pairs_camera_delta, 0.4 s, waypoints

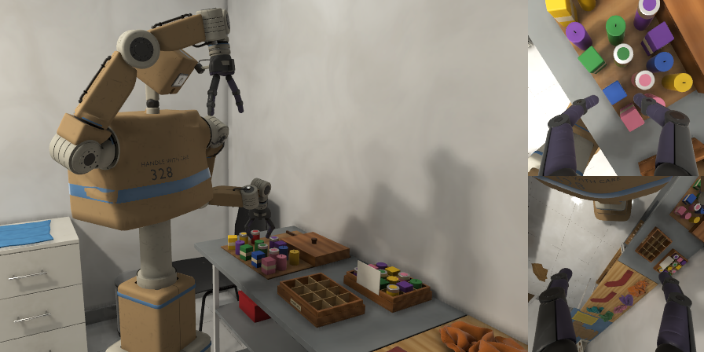R -105 -188 1232, 11 98 14, 50 -18 85, 126, tips 0 -74 146, 0 74 147. L -20 255 1873, -2 89 46, 100 0 4, 52, tips 0 34 146, 0 -34 146. Base. Camera 781, 1 -98 -21

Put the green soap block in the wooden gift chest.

R: position x=+0 y=+0 z=+0 rotation rx=-0.1 ry=+0.0 rz=+0.0 | L: position x=-42 y=+10 z=+60 rotation rx=+0.8 ry=-24.7 rz=-5.2 grip=+1 thumb thumb_x=+0 thumb_y=+1 thumb_z=+0 index index_x=+0 index_y=-1 index_z=+0 | base forward=+0 left=+0 turn_left=+0.0
